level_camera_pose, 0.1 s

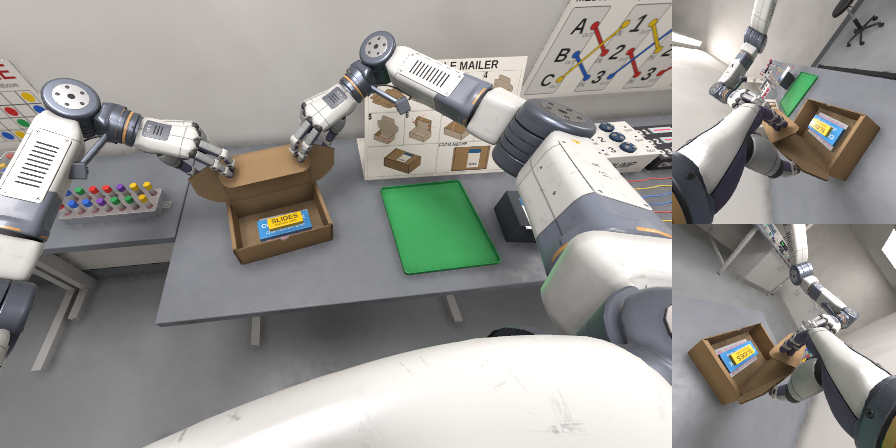R -50 421 496, -39 92 -2, -68 -30 -67, 58, tips 13 15 126, 23 87 127, 7 89 125, -10 40 61, -21 40 55. L -260 421 429, 32 92 21, -94 30 13, 63, tips 14 -12 126, 23 -90 127, 7 -91 125, -10 -40 60, -21 -40 55. Base. Head -19 55. Camera 613, 0 82 58, 100 0 0
R488605374461592498432470433058t500500500i500500500m500500500r500500500l500500500 L435605357532592521406530513063t500500500i500500500m500500500r500500500l500500500 B500500500 E500500

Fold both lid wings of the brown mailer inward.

R488605372463593500426470439042t503510498i500495499m499491499r500500498l500499499 L436606356531593522405530505066t501503499i501499499m500501500r500499499l500501499
